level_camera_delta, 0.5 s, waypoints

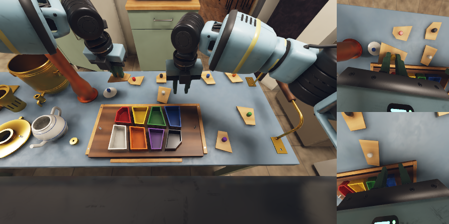R 47 379 331, -1 100 -1, 100 1 5, 32. L -190 342 381, 2 98 20, 99 1 -13, 14. Base. Head 0 58. Camera 1199, 0 85 52, 100 0 0

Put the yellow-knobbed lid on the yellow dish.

R603502604500591499500 L543501430499600500486 B500500500 E500500
